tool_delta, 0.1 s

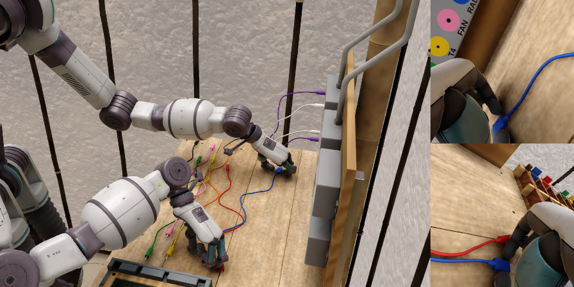R -25 872 818, -5 99 -15, 70 -7 -71, 13, tips 24 36 132, 26 82 135, 9 55 93. L 225 869 1234, 27 89 36, -87 7 49, 13, tips 23 -35 133, 26 -82 135, 8 -54 93. Base. Camera 872, 0 52 85, 100 0 0

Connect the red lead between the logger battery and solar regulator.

R507499503496502480502t500498501i500501501m500500500 L502500504500500500501t502501502i500500500m500500500 B500500500
